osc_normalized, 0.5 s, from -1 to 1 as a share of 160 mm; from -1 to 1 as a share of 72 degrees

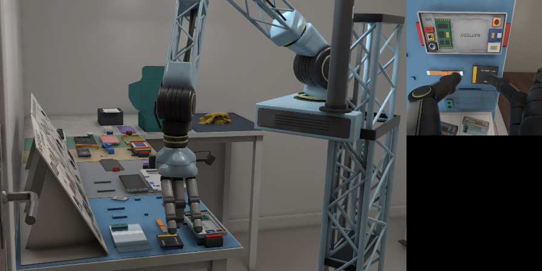R 198 615 869, 0 0 -100, -73 69 0, 53, tips 0 -39 176, 30 123 158, 0 37 178, -30 125 157. Base. Camera -505 1652 1336, 51 -84 -21, -85 -52 3

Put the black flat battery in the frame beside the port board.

[-0.054, 0.173, -0.108, 0.003, 0.004, -0.012, 0.31, 0.000, 0.000, 0.000, 0.000, 0.000, 0.000, 0.000, 0.000, 0.000, 0.000, 0.000, 0.000, 0.000, 0.000, 0.000]
